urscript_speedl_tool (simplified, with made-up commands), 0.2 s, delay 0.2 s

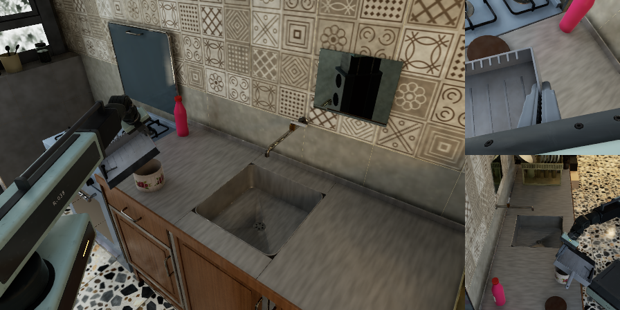R -397 689 1200, 8 79 61, 80 -41 43, 3. Camera 1816, -2 57 82, 100 4 0

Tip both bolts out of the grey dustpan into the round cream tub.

speedl(in_tool([0.021, -0.006, -0.039, -0.27, 0.00, -0.16]), a=5)
rq_move(255)
